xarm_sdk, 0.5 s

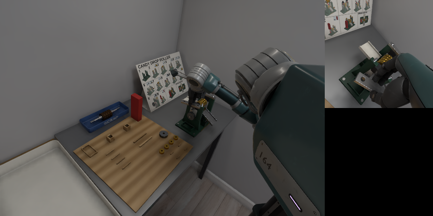R 58 -527 218, 1 0 -100, -52 -85 0, 15, tips 15 30 124, 23 60 125, 7 60 125, -10 42 56, -22 42 51. Base. Camera 351 146 703, -18 -78 -60, -98 14 11
arm.set_servo_cartesian([58.4, -527.4, 217.7, -179.8, -0.5, -31.5])
arm.set_gripper_position(129)
arm.move_thumb(14.8, 30.2, 124.1)
arm.move_index(22.9, 59.7, 125.4)
arm.move_middle(6.5, 59.9, 125.3)
arm.move_ring(-10.5, 42.5, 56.2)
arm.move_little(-21.9, 41.6, 51.3)
base.move(0.0, 0.0, 0.0)

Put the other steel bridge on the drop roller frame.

arm.set_servo_cartesian([3.1, -582.1, 209.1, -180.1, -0.1, -50.1])
arm.set_gripper_position(3)
arm.move_thumb(16.9, 51.4, 116.7)
arm.move_index(21.4, 48.6, 121.5)
arm.move_middle(5.4, 50.0, 121.2)
arm.move_ring(-10.7, 42.7, 55.8)
arm.move_little(-21.2, 40.7, 52.1)
